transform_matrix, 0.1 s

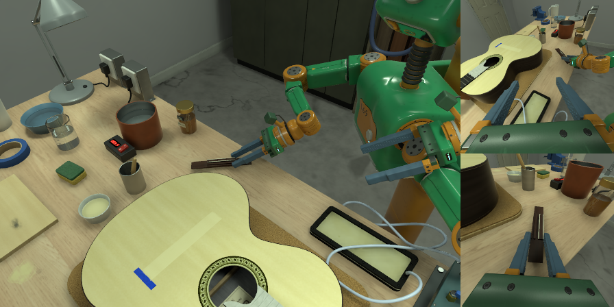R 481 0 19, 88 6 -47, 6 -100 0, 27. L 213 231 212, 85 -15 -50, -19 -98 -4, 80. Camera 469 706 700, 3 -73 -68, -100 2 -6
right matrix: 0.472 0.064 0.880 0.481 0.027 -0.998 0.058 0.000 0.881 -0.004 -0.472 0.019; gripper: 0.027
left matrix: 0.484 -0.194 0.854 0.213 -0.129 -0.980 -0.149 0.231 0.866 -0.038 -0.499 0.212; gripper: 0.080

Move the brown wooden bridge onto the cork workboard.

right matrix: 0.472 0.065 0.879 0.481 0.026 -0.998 0.059 0.001 0.881 -0.005 -0.473 0.014; gripper: 0.000
left matrix: 0.483 -0.194 0.854 0.212 -0.130 -0.980 -0.149 0.231 0.866 -0.040 -0.499 0.212
